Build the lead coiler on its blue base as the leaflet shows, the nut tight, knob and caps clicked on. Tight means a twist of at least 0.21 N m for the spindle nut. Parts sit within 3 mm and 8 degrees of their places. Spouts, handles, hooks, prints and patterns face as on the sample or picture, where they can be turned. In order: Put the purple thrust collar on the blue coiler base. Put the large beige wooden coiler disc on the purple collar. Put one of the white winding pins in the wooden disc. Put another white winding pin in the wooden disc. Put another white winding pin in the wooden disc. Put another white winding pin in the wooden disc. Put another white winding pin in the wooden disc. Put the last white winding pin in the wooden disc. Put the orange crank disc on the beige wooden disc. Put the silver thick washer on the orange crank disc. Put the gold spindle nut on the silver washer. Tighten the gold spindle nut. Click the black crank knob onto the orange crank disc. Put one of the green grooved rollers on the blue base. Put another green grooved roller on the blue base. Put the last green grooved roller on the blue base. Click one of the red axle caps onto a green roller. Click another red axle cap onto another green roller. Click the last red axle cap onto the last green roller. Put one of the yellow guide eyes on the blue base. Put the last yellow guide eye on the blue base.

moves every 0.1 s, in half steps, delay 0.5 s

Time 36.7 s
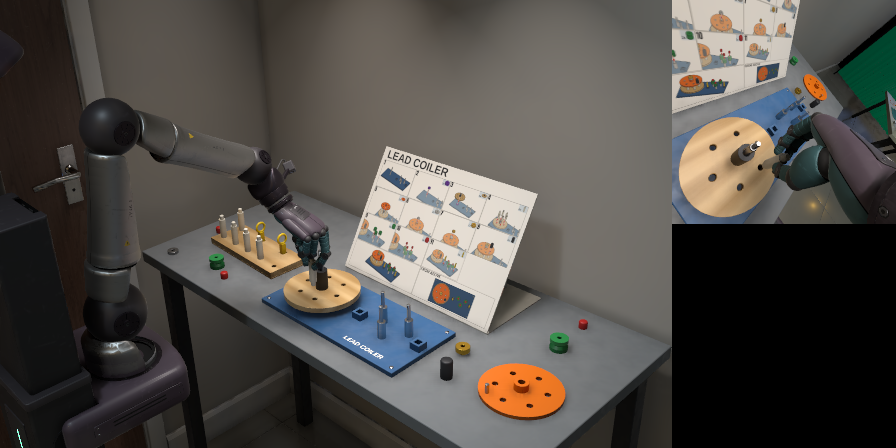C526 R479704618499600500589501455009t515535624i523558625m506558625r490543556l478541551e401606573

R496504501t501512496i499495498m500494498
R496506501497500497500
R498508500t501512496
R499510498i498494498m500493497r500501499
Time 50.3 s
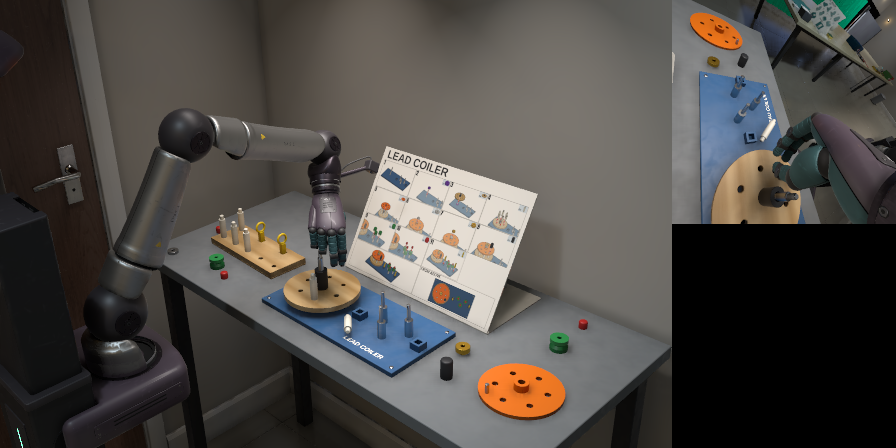C526 R491700621500600500504500400002t515537624i524554626m506554626r490540566l479539559e426618593

R500516498t501507498i499496498m500496498r500500498l500500498
R500524500t500505498i499497498m500497498r500500497l500500497
R498528500t500504499i500498499r500500497
R498528500m499498499r500500497l500501498e512508501
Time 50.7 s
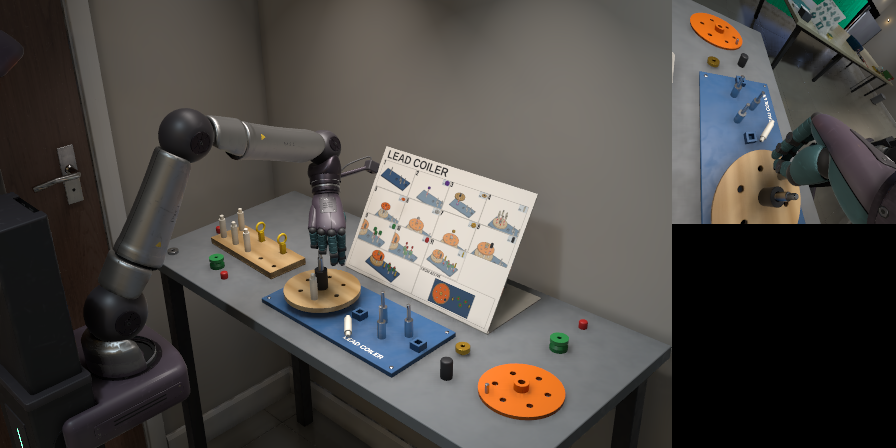C526 R491700621500600500504500400000t515540625i524551626m506551626r490540566l479539559e426618593

Rr500501498l500501498
R499510498i499498499r500501498
Rm500498499
hold
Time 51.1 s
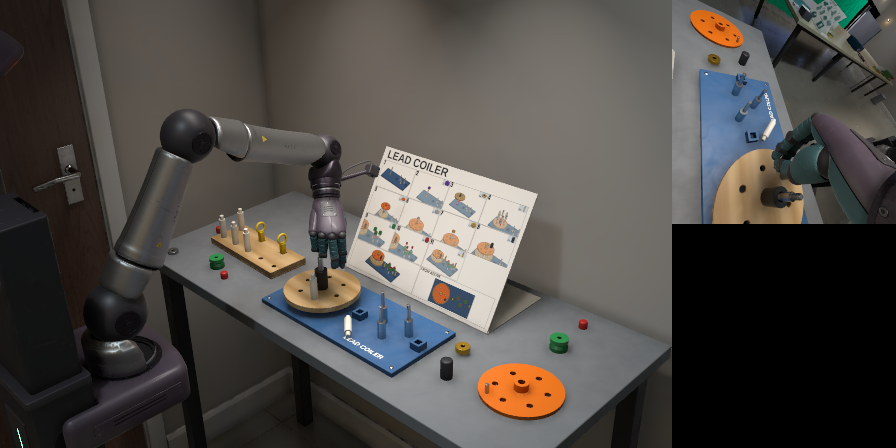C526 R491704621500600500504500400000t515541624i524550625m507550625r490540563l479539557e427619594

R500498498
hold
Rt501502499i500501500
Rt500490502i502513503m499493493
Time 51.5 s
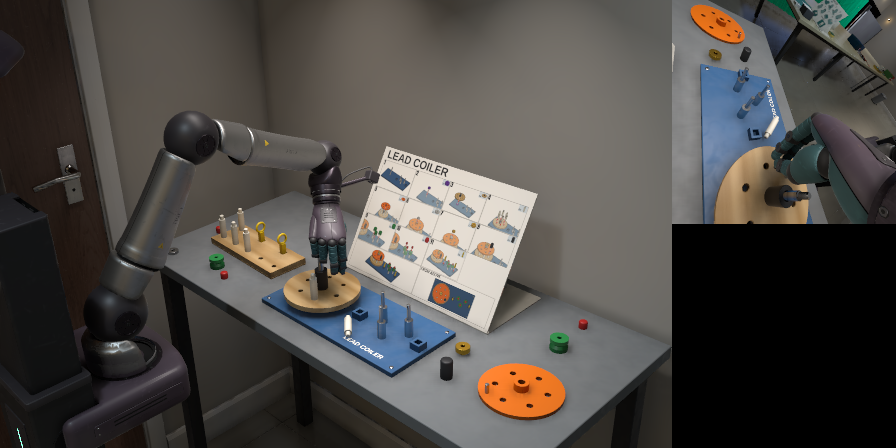C526 R491706621500600500504500400000t515541624i524550625m506550625r490541561l478540555e428620593

Rt500474504i498535504m498487475r500500501l501500501
Rt498458501i495544501m499490459r500500502l500500502
Rt501464499i492539496m500499461r500498503l500500503
Rt501474496i495524495m501506475r500499503l500500502
Rt501483496i495512496m501505490l500500502
Rm501502496r500500502
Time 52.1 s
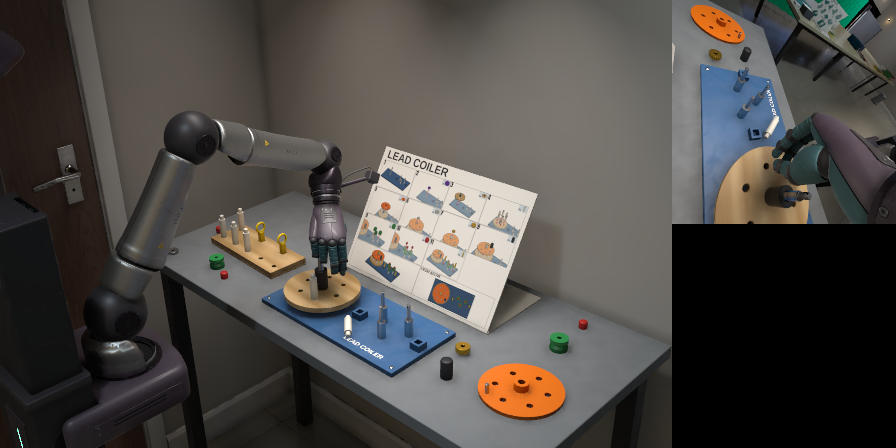C526 R491706621500600500504500400006t515532627i525564628m505543616r490541561l478540555e428620593

Rr500501502
Rl501499501
Rt500502500i500499500
R499492498500496498500t500516501i500488501
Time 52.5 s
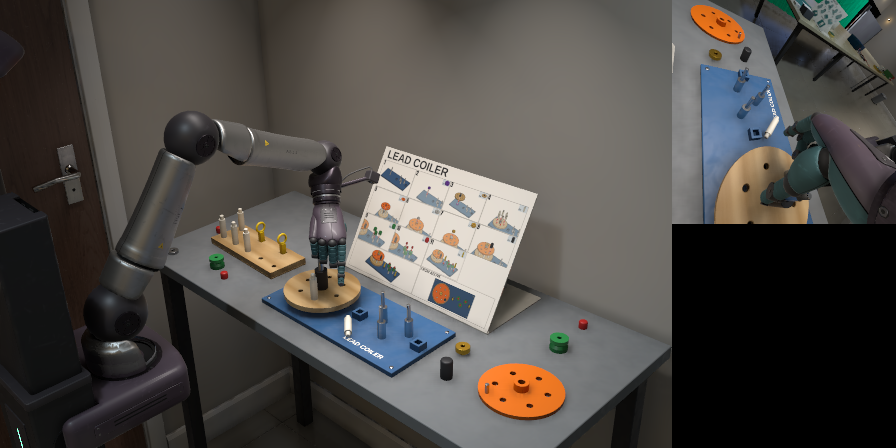C526 R491706621500600500504500400066t516492624i517603625m506543576r490540565l478540558e428620593

R499480498501490496500i500488500
R497460495502480492500t500514500
R498444491503468488500t499512500i499492499
R497436485505460487500t499514500i499487500
R499436477506456485500t500515500i500487500
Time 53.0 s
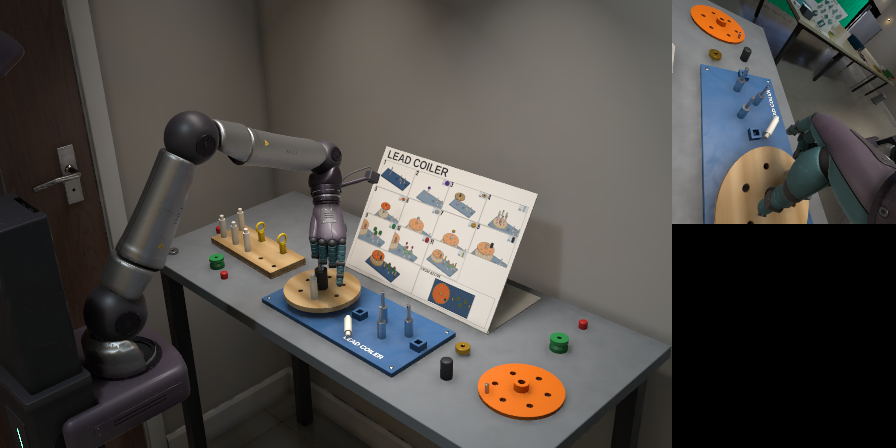C526 R491706621500600500505500400064t516493624i515599626m506543574r490540566l479539559e428619593

R501442471508456485500t500511500i500488500
R502450466508456485500t500509500i500489500
R502460457509456486500t500499500i500497500r500500499
R504468449511456486500t501504499i501493499m500501498r500500498l500500498
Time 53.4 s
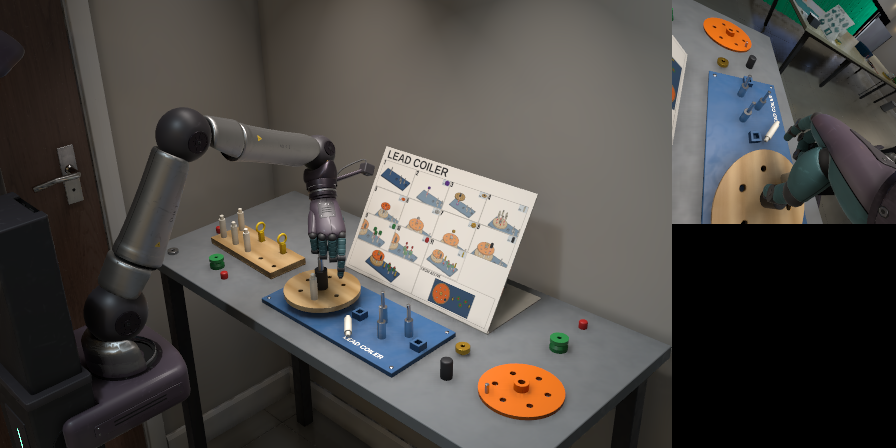C526 R492700621504600501517500401042t515509624i515587625m506543574r490540566l479539559e421615589

R505478444511456486500t500499500i500499500m500501500r499500500l500500501
R506486440511454488500t500504499i500495499m500500499r499500500l500500499
R505496442511454488500t500502501i500499501m500500501r500500501l500500501
R505504444513454489500t500503500i500497500
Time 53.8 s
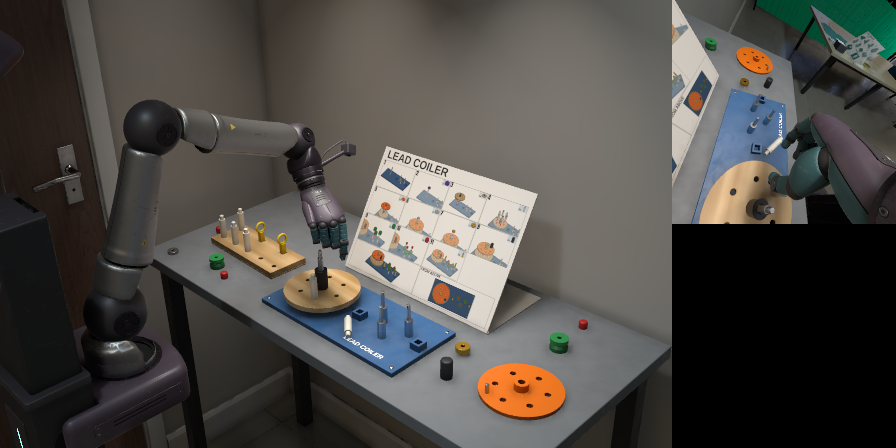C526 R492690616512599509544502410020t515523624i515571625m506543574r490540566l479539559e410608579

R504512448514456491500t500498500i500502500
R505520454516456491500t500504499i500495499r500500499
R504528458516456493500t499500500i500501500r499500500
R505536462516456493500t500501500r499500500
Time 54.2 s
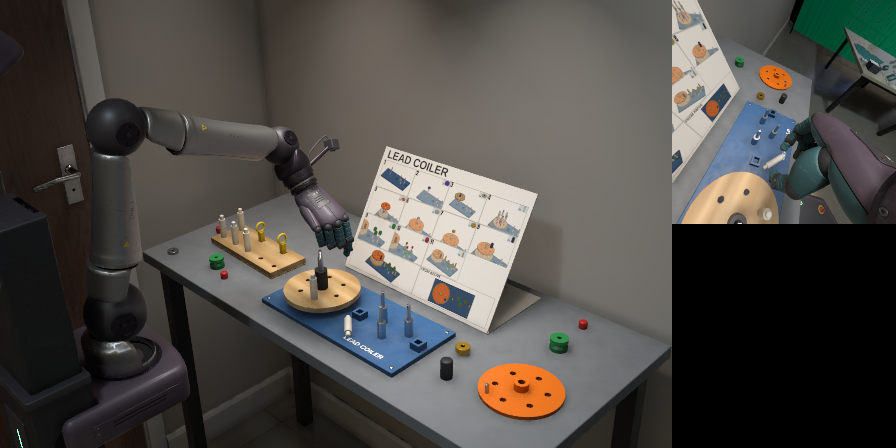C526 R493687607515597519566504425017t515524624i515568625m506543573r490540566l479539559e397605569

R503540468516458493500t500499501r500500501
R504542472514462495500
R505540477512466494500
R505542481511470496500
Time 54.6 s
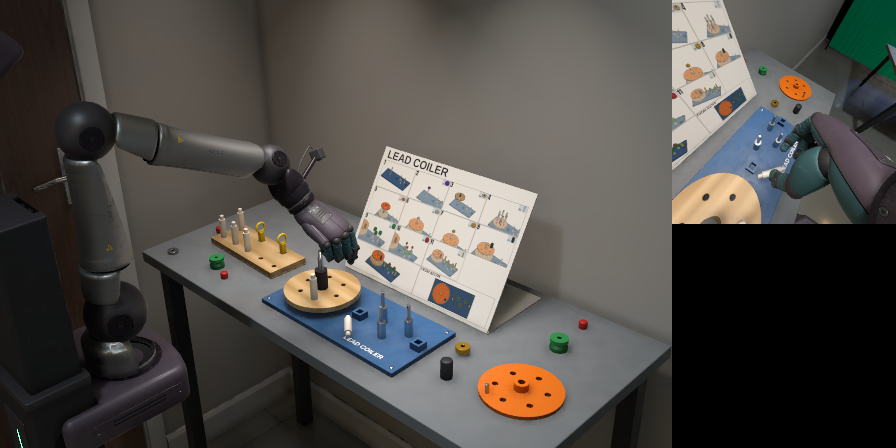C526 R494689601514595529581506442015t515526624i515567625m506544574r490540566l479539559e388605565

R504544482511470496500
R504548484511470498500
R505556487511468498500e565504484
R504568491513464499500
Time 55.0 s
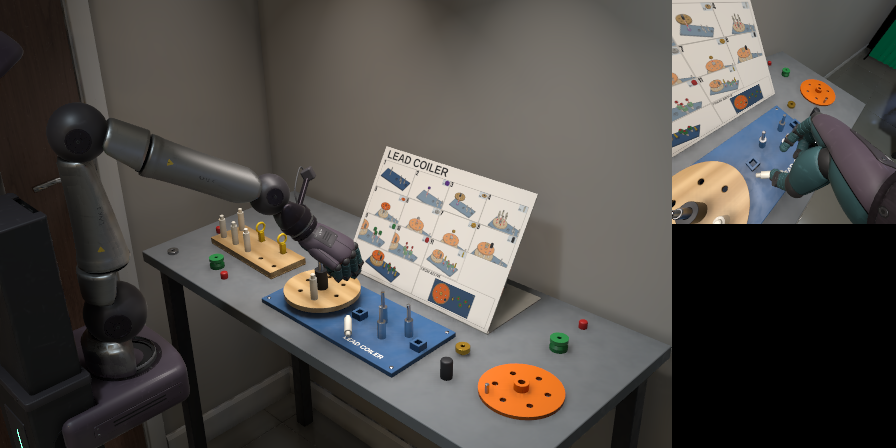C526 R495697596507591541594508466016t515525625i516568625m506544574r490540566l479539560e389605565

R504570491515464497500
R503564495515468497500
R505544497511478498500
R502524499504488499500
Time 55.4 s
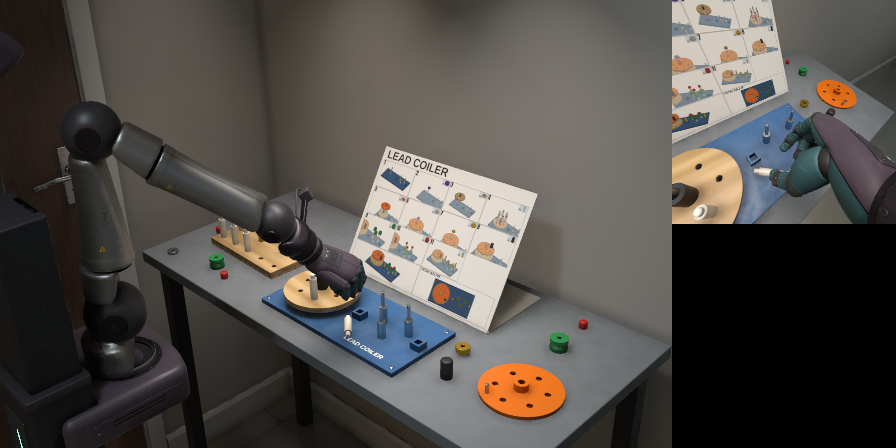C526 R495703593501589546598509480016t515525625i516568625m506544574r490540566l479539560e397605565

hold
hold
hold
hold
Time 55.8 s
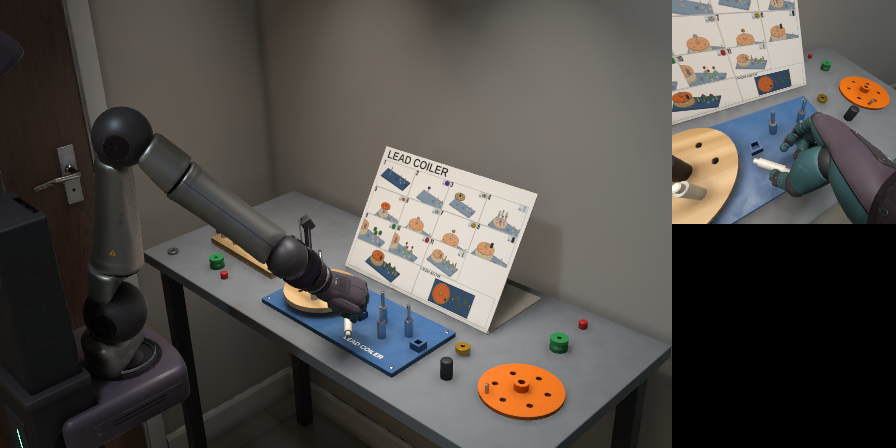C526 R495714592492585552600509500016t515525625i516568625m506544574r490540566l479539560e411608560

hold
R498500501
R496500501
hold
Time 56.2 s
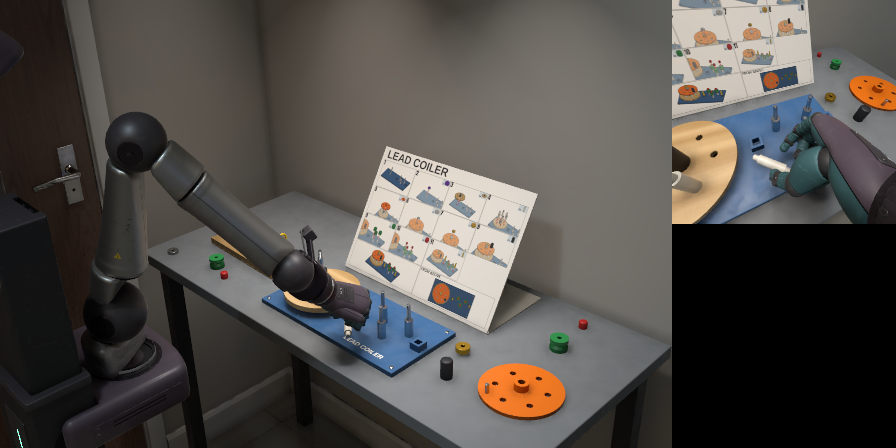C526 R496717592490584553600509503016t515525625i516568625m506544574r490540566l479539560e413608559

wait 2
R500512500
R502524500500498500500
R502534500
R502536500
R500532500
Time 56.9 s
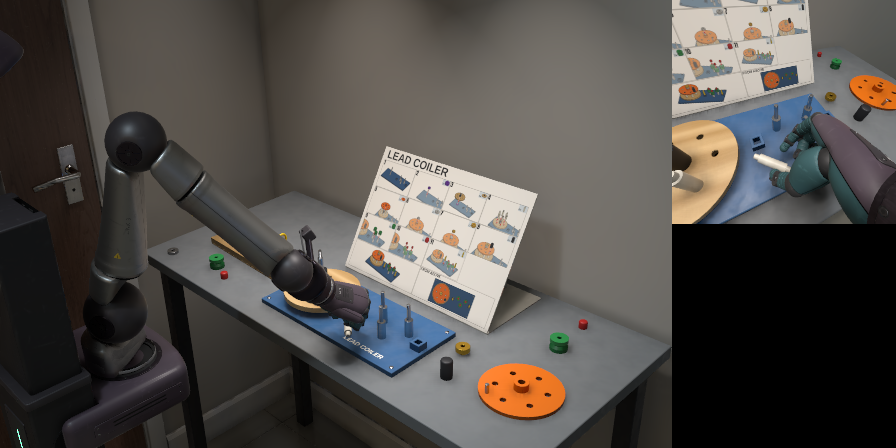C526 R495717593490584553600509503016t515525625i516568625m506544574r490540566l479539560e412608559

R498530500
R499520498
hold
hold
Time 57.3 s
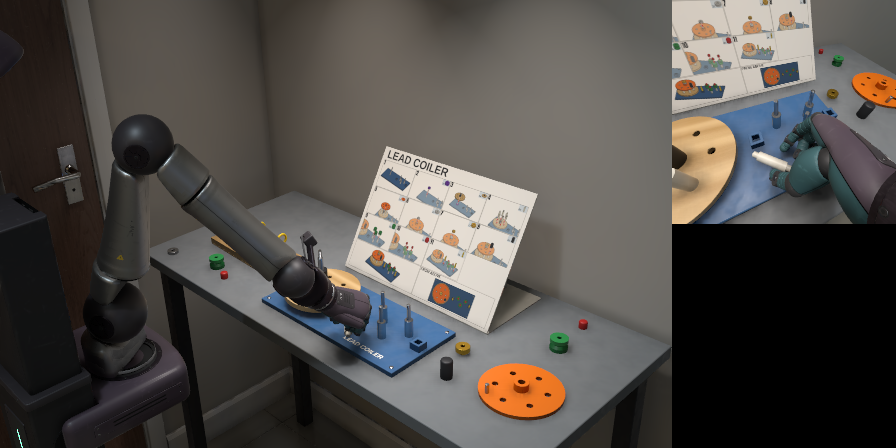C526 R496721593490584553599509504016t515525625i516568625m506544574r490540566l479539560e417609557

Rt500506500i499497501
hold
Rt500506499i499497500
Rt500506500i500494500
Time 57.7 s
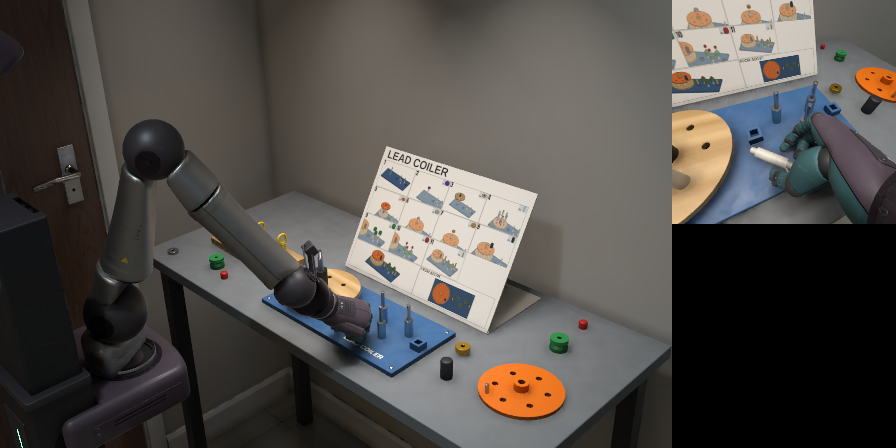C526 R496725593490584553600509504016t515525625i516568625m506544574r490540566l479539560e420611556

Ri500493500
Ri500494500
Rt500503500i500495500
Rt500506498i500493498r500500499
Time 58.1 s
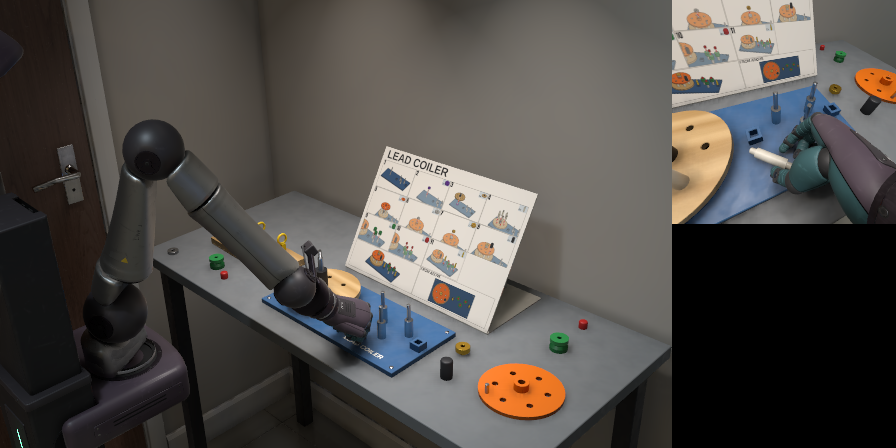C526 R496725593491584553600509504009t515531625i516566626m506544574r490540566l479539560e420611556

Rt501511496i501488496m500500497r500500497l500500497
Rt501515495i502484494l501500497
Rt501515495m500500497r500500497
R496504501500500500500t501516495m500500497r500500497l501501498
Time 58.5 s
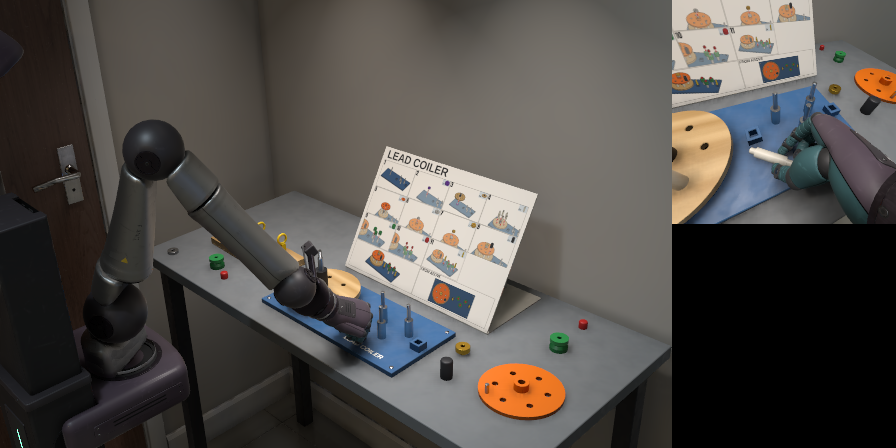C526 R496725593491584553600509504004t515534625i516562626m506544574r490540566l479539560e420611556

Rm500500497r500500497l501500498
Rm500500497r500500497l500500498
Rt501515495m500500497r500500497l500500498
hold
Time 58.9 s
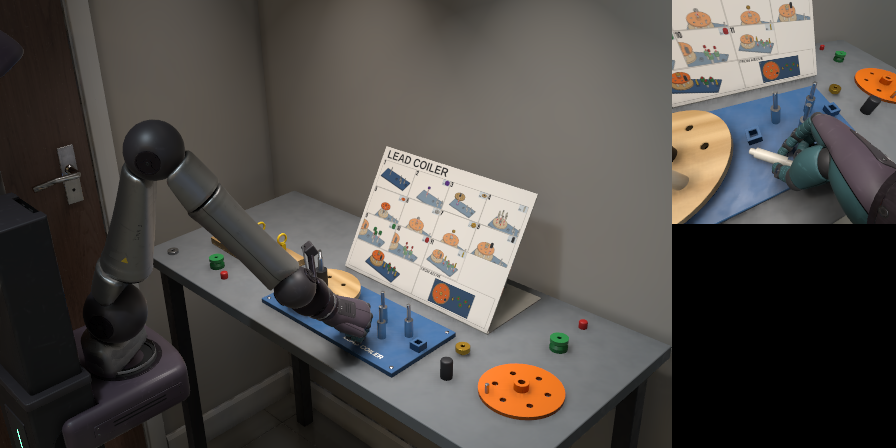C526 R496725593490584553600509504002t515535624i516560626m506544571r490540563l479539557e420611556

Rm500500497r500501497l500501498
Rt500508498i501492498m500500499r500500499l500500499
Rt500501500i500499500m500500501r500500501l500500501
Rt500498500i500502500m500500502
Rt500496500i499504500
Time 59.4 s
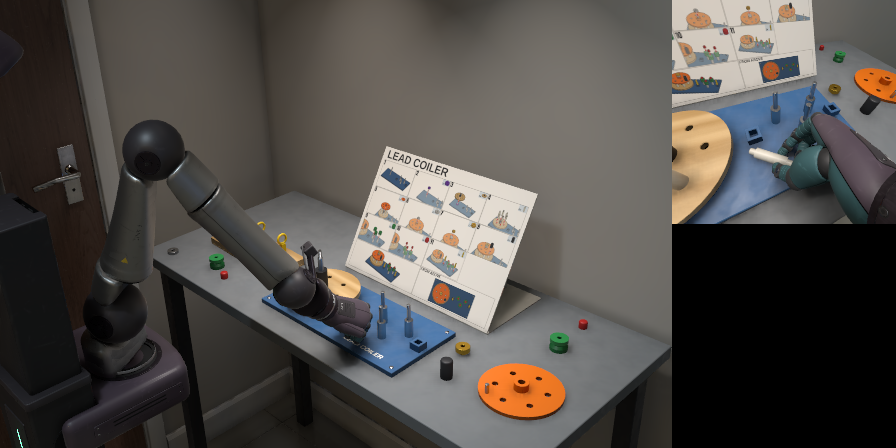C526 R496725593491584553600508504002t515535624i516560626m506544566r490540559l479540553e420611556

Rt500493499i499508499m500500502r500500502l500500502
R498502501t500493499i499509500m500500502
Rt500496499i499510500m500500502r500500502l500500503
Rt500499500i499509501m500500502r500500502l500500502
Ri498508501m500500502r500500502
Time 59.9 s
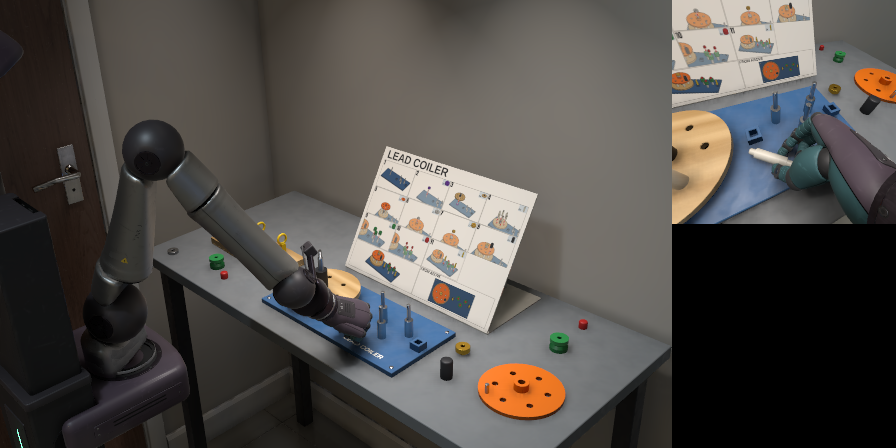C526 R496725593491584553600508504005t515532625i516560626m506544567r490540560l478540554e420611556

Ri498507501m500500502r500500502l500500502
R500502500500498498500m500500502r500500502
R500504500499494494500m500500502r500500502
R502504500500492492500i499506502r500500502l501499501
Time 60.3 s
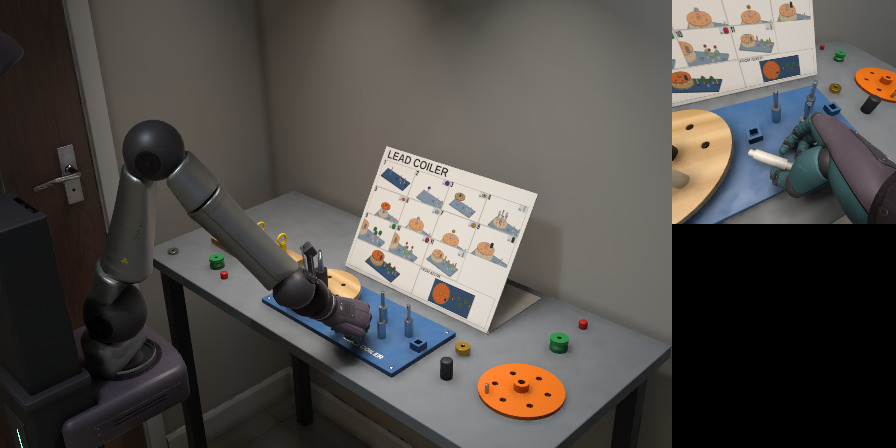C526 R496725593491584553600508504014t515526624i516566624m507544570r490540562l478540557e420611556

R500504500498496489500m500500502
R500506500500502490500
hold
Ri499505501
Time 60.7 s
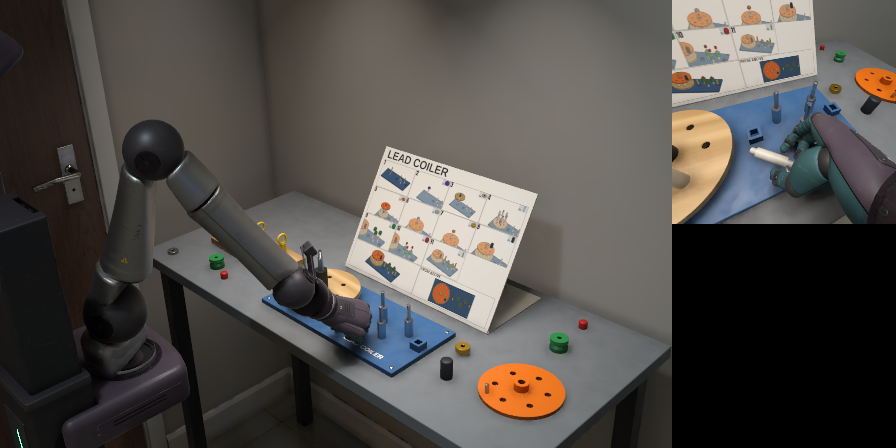C526 R496725593491584553600507505014t515526624i515567624m507544572r490540565l478540559e420611556

Rt500505500i499498501
Ri500495500
Ri500494500
Rt500504500i501492499
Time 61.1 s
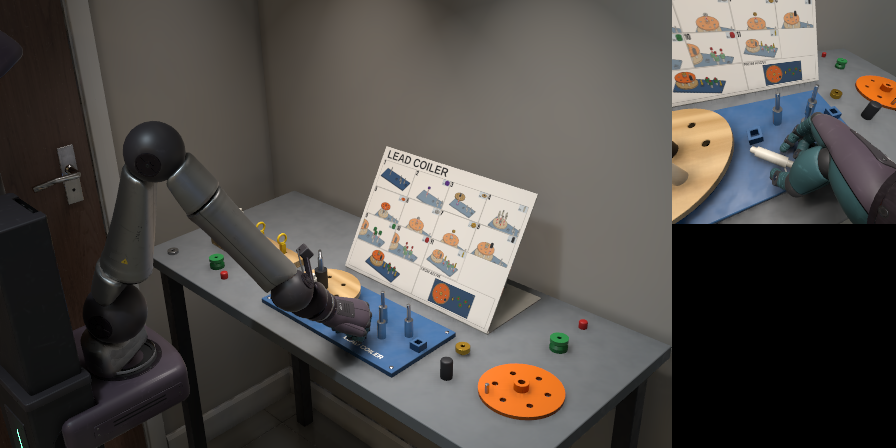C526 R496725593495585553600502506015t515526624i515568625m507544574r490540566l479539559e420611555

Rt500504500
Ri501493499
Rt499500500i499498500
Rt499504499i500493498m500500499r500500499l500500499
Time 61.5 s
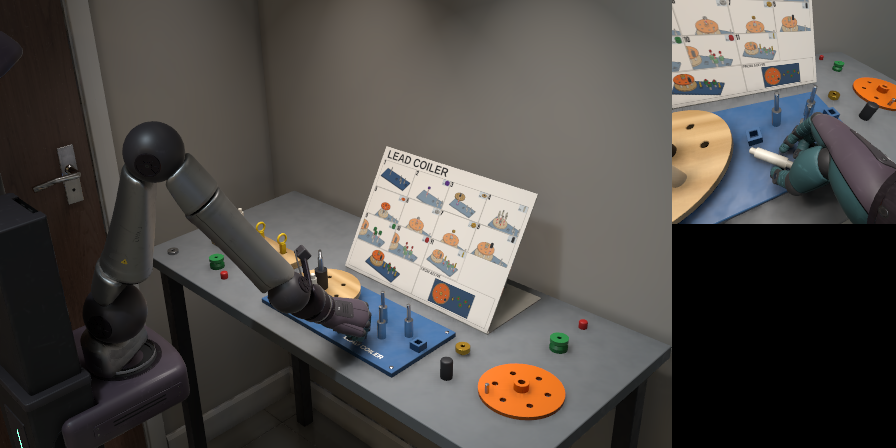C526 R497725593497585553600500506009t515531624i515566626m507544574r490540566l479539559e421611555

Rt500509497i501489496m500500497r500500497l500500497
Rt501512496i502487495l501500497
Rm500500497r500500497
Rt500512496i502488496m500500497r500500497l501501497
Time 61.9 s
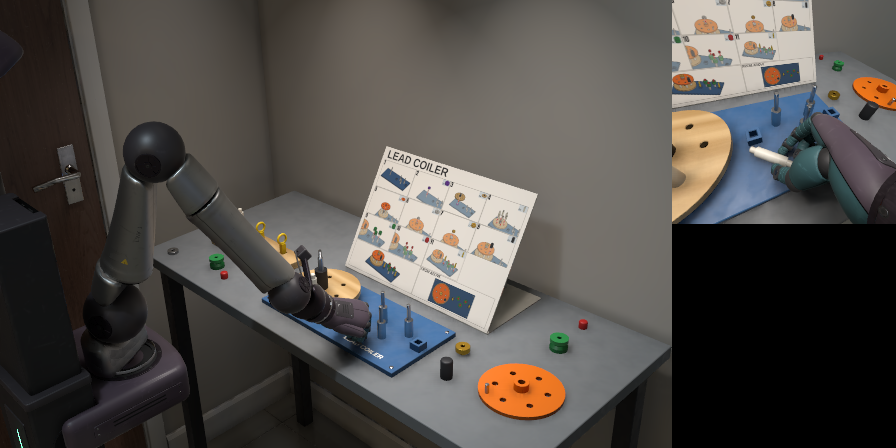C526 R496725593496585553600501506005t516533625i516561626m507544574r490540566l479539559e421611555

Rm500500497
Rm500500497r500500497
Rm500500497r500500497l500500498
hold
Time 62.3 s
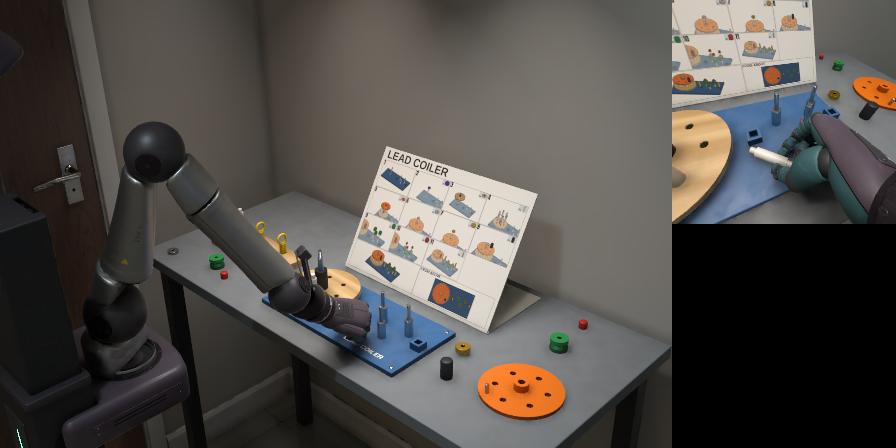C526 R496725593496585553600501506003t516533624i516559625m507544571r491540563l479539557e421611555

Rm500500497r499501498l500500498
hold
Rm500500497r499501499l500501499
R498496501
R498486501m500501498r500501499l500501499
R498472501
R498462500t500509498i501492498r500501499l500501499
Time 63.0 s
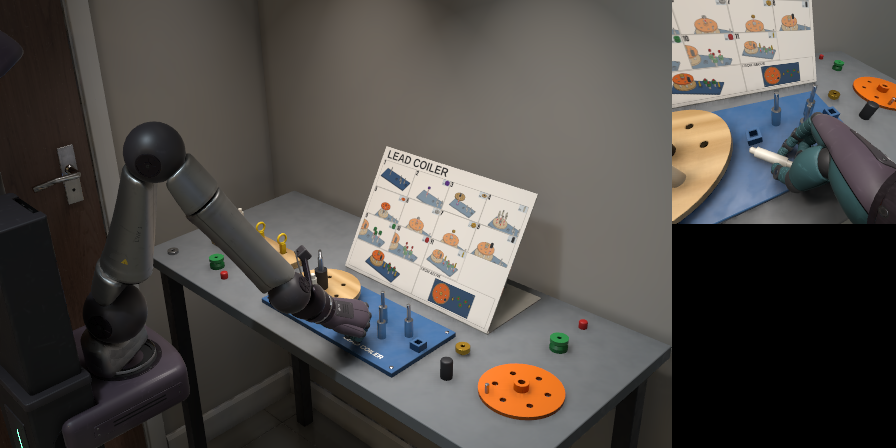C526 R496725593496585553600501506004t516533624i516559625m507544565r490540558l479540552e421611555

R500448500494496501500t500505499i501495499r500502500
R499430504484492500500m500499502r500501501l500500501
R498408510471488499500
R494392515464486498500m499499502l501499502
R491386521458484496500
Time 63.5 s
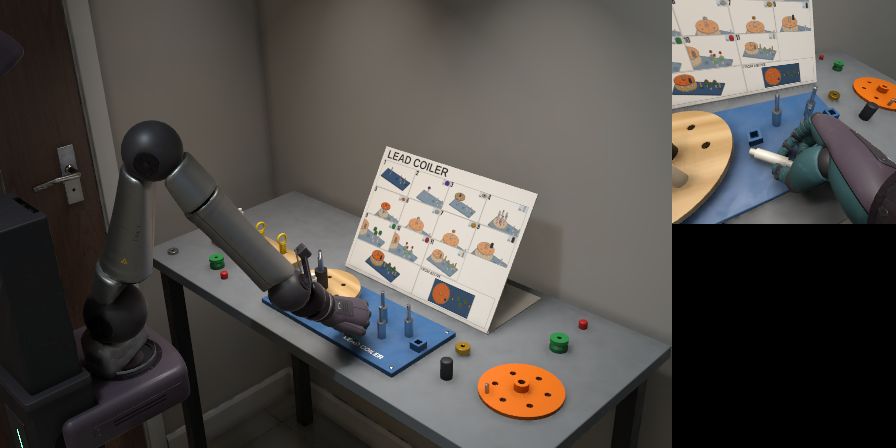C526 R496723593496585553600501506004t515533624i516559625m507545563r490541557l478541551e417610556

R490390526456482496500m500500501r500500501
R486400532454482493500t502507498i501493498
R484412535454482493500t502508498i501491497m500501500r500500499l500500499
R480424543455484492500t502507498i501493498m500500499l500501499
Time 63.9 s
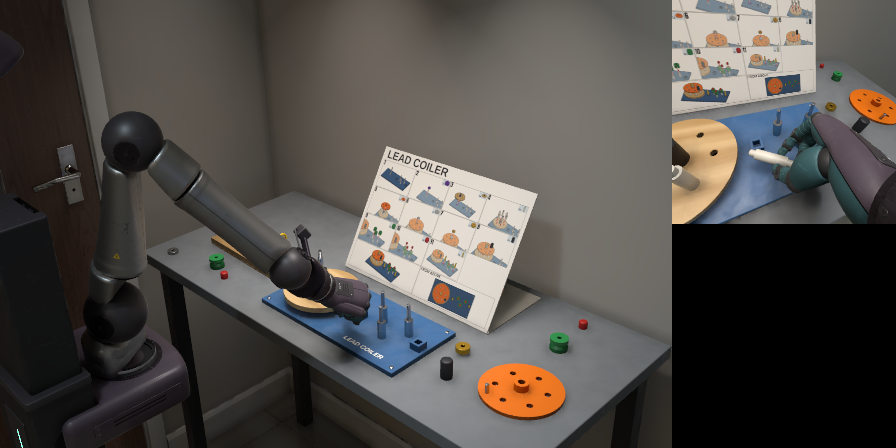C526 R496709594494591542599502511004t515533624i516560626m507544565r490542558l478541552e405606562

R476434550455482492500t501508498i501492498
R474446558455482490500t501510497i501491497m500500498r500501499l500501499
R471456563455482490500t501508498
R468468568456482488500t501507498i501493498
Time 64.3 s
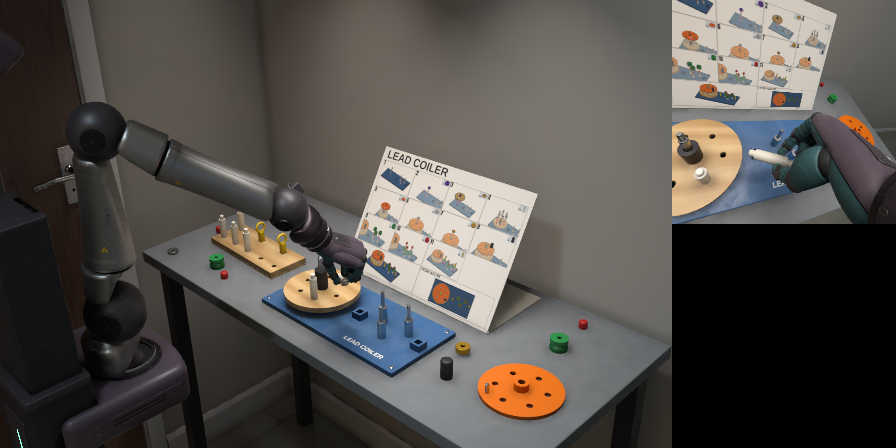C526 R494692598494598517598502521004t515533624i516560626m507544565r490542558l479541553e392605565

R464478576456482486500t501506498i501494498m500500501
R460492583456482486500i501495498r500500501l500499501
R456502592457482484500m500500502r500499501
R455514594459482482500
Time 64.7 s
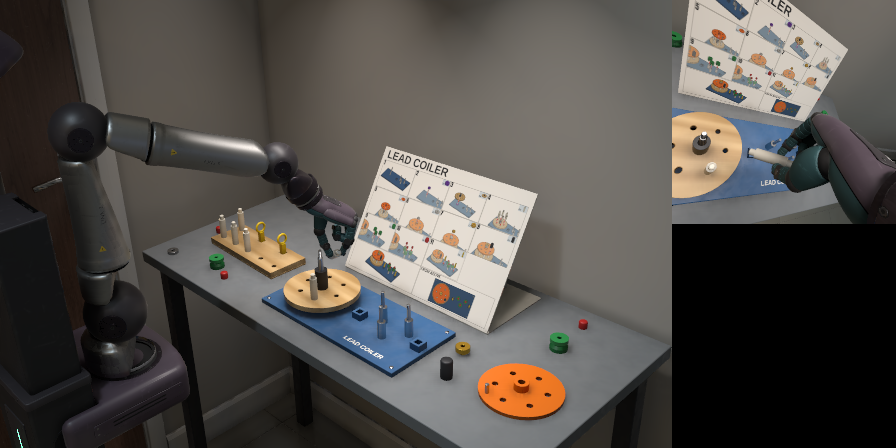C526 R490683605498600494596503529004t515533624i516559626m507545564r490543557l478542552e388605564

R456524590459482482500t500505499l501500501
R461536579459482480500t501506499i501493499
R463546569459480480500t500505499i500494499r499500501
R468560558460480478500m500500501e572518560
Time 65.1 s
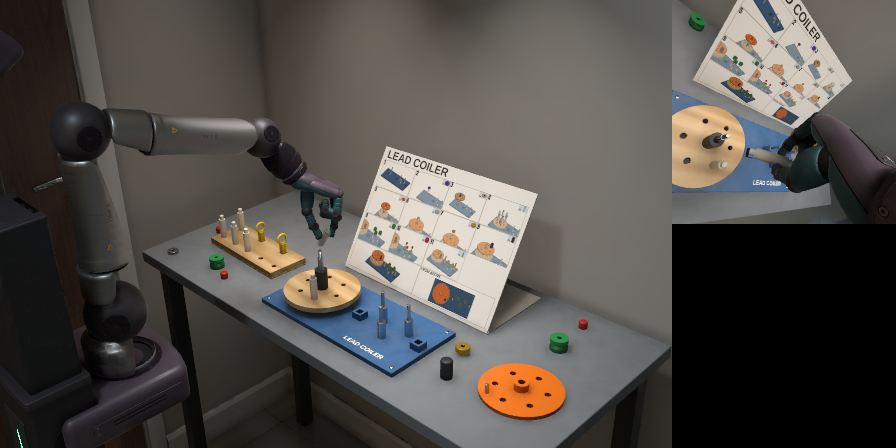C526 R484680617508595470592504538004t516533624i516560625m507545564r490543557l478541552e391605565

R472570549460480478500e574524569
R479582536462482477500i501494498
R484592525462482477500
R488590516470484481500
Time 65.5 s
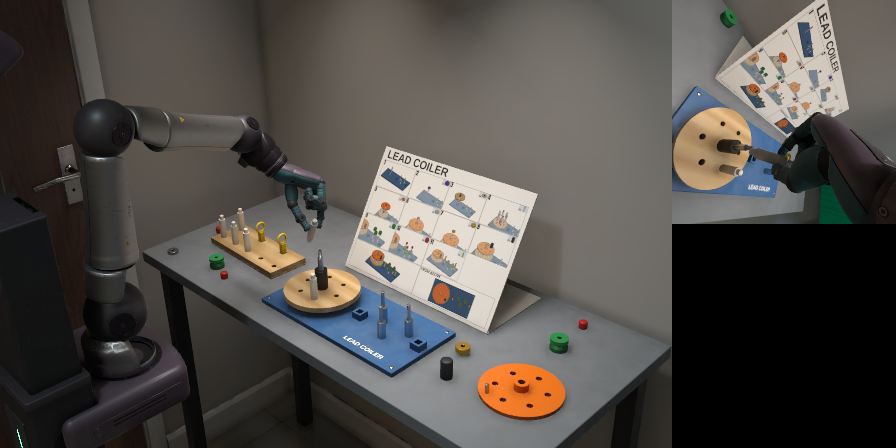C526 R478684631522584450589505546004t516533624i516560626m507545565r490542558l479541553e401606572

R492578506478488487500
R496554501488494491500
hold
hold
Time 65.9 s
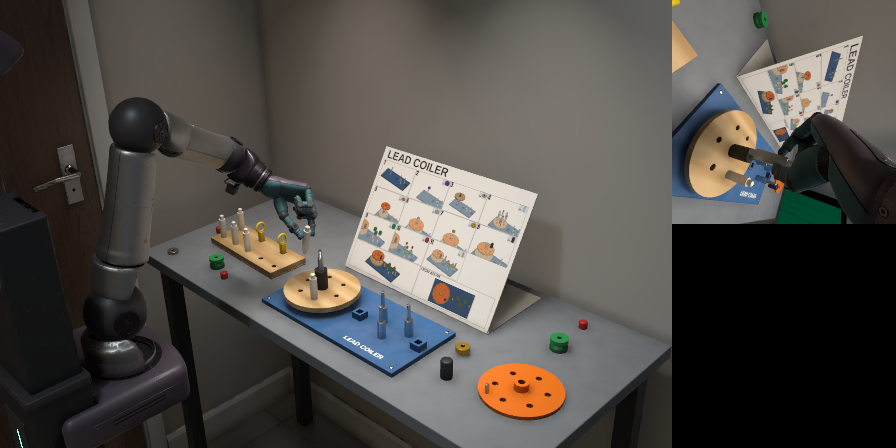C526 R474697639540564434583505555004t515533624i516560626m507545566r490542559l478541553e413610584

R501502496
hold
hold
hold
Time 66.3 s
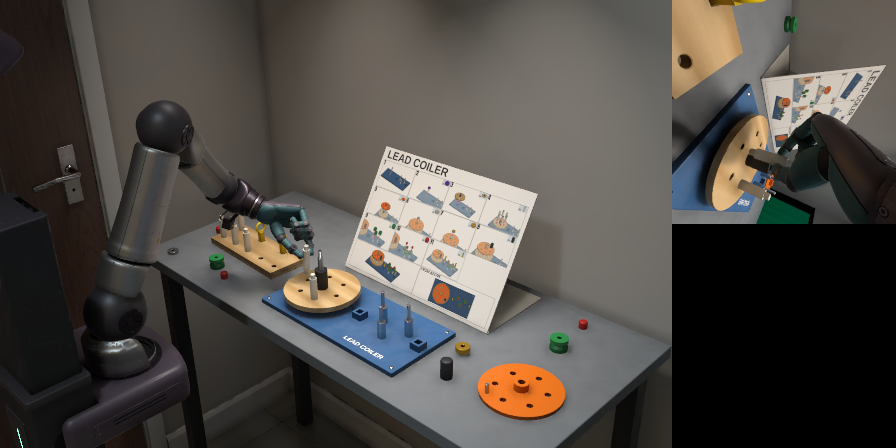C526 R473707640547554431580506559004t515533624i516560626m507545566r490542559l478541553e418615593

R500498498
hold
R503496497
hold
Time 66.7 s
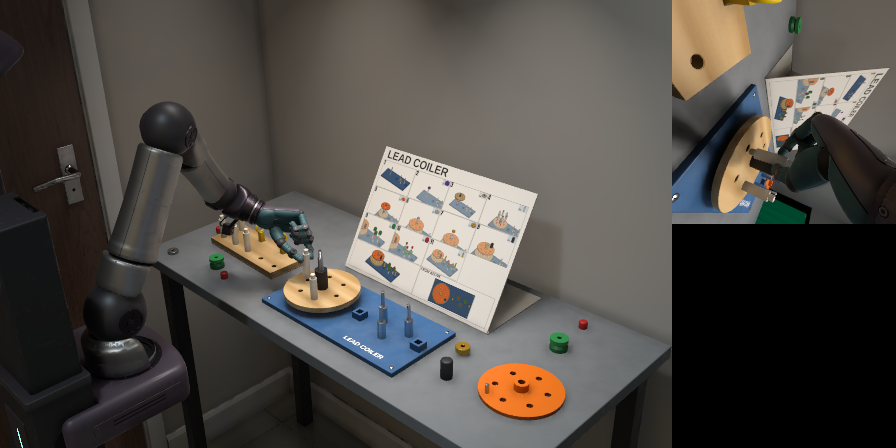C526 R473708640547554431580506559004t515533624i516560626m507545566r490542559l478541553e419615594

hold
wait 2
R499502498506500499500
R500504498511500498500
R501506496511500498500
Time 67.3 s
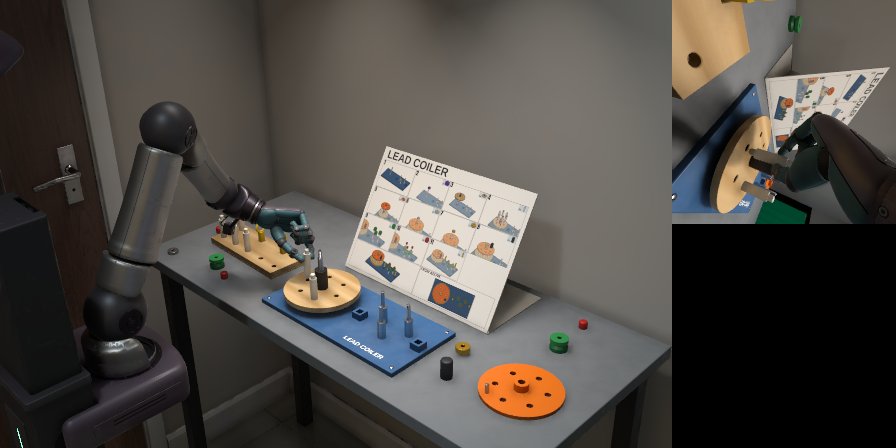C526 R474707640547554431581506559004t515533624i516560626m507545566r490542559l478541553e418615594

R501506496
R501508496
R499510498
hold
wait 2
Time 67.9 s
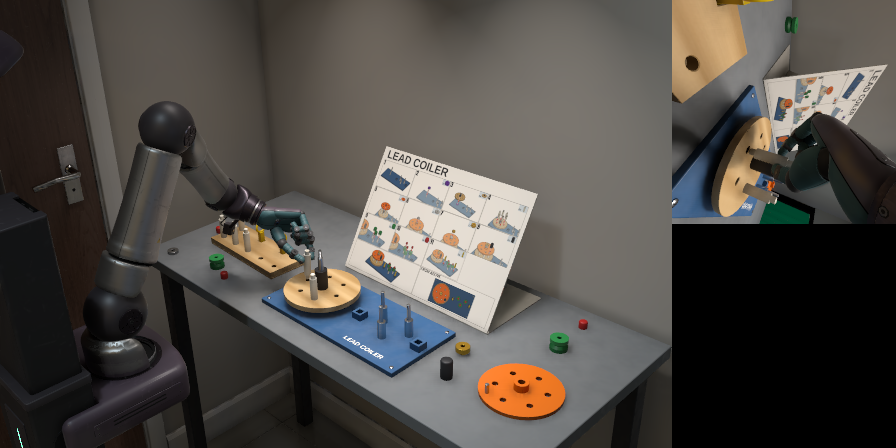C526 R474708640548557433581502559004t515533624i516560626m507545566r490542559l478541553e418614593

Rt502506498
hold
R500500498t502507498i501493498
R500504498t502511497i502489497m500500499r500500499
